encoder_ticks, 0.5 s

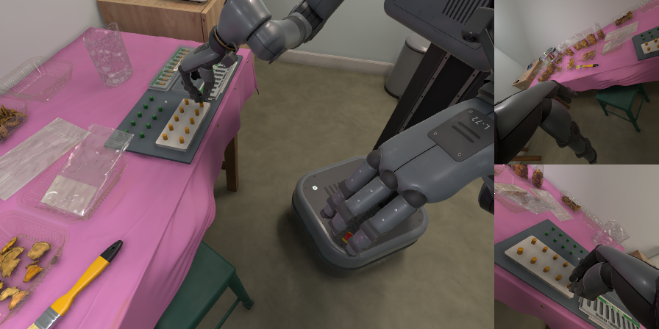R joints 19 24 -34 111 -6 -103 72, 552 -179 792, 1 -1 -100, 81 -59 1, 0, tips 17 38 124, 24 54 125, 6 56 125, -13 41 62. L joints 10 19 3 144 19 -115 17, 449 274 935, 0 0 -100, -100 0 0, 96, tips 17 13 122, 29 -106 123, 6 -107 125, -18 -107 121. Torso joints 557. Camera 652 367 1206, -24 -58 -78, -93 37 1
2269,2319,1664,3312,1982,880,2871,0,17,38,124,24,54,125,6,56,125,-13,41,62,2167,2268,2081,3684,2262,737,2244,96,17,13,122,29,-106,123,6,-107,125,-18,-107,121,557

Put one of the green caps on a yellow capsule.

2262,2318,1660,3301,1978,896,2876,0,17,41,123,24,52,125,6,54,124,-13,41,63,2166,2268,2081,3684,2262,737,2243,96,17,13,122,29,-106,123,6,-107,125,-18,-107,121,557
